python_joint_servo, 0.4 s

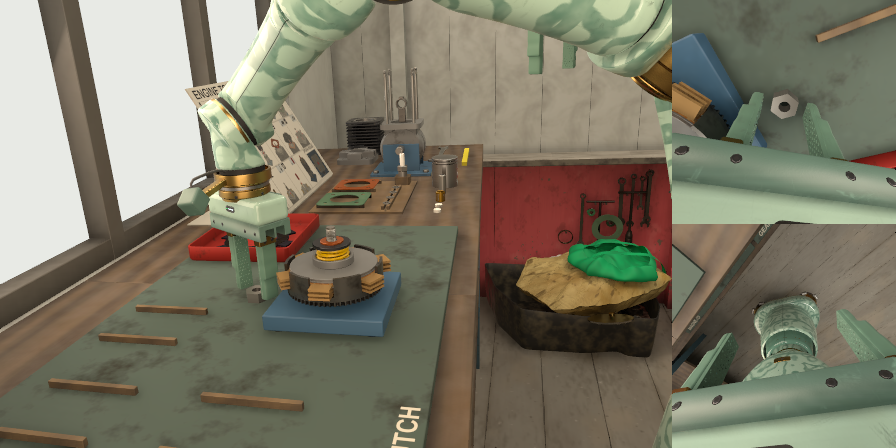R joints 144 25 -98 113 -87 103 -128, 407 -64 1023, 0 0 -100, 0 -100 0, 110. L joints -33 124 13 84 139 -64 109, 517 511 794, -1 1 -100, 100 -2 -1, 46. Torso joints 184. Base. Camera -60 895 1081, 70 -65 -30, -69 -72 -7
right.servo_j([2.519, 0.439, -1.716, 1.979, -1.514, 1.789, -2.233])
right.gripper.move(0.110)
left.servo_j([-0.577, 2.164, 0.221, 1.471, 2.419, -1.123, 1.907])
left.gripper.move(0.046)
torso.move(0.184)
base.move(0.000, 0.000, 0.000)

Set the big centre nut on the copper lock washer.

left.servo_j([-0.593, 2.166, 0.227, 1.466, 2.415, -1.110, 1.903])
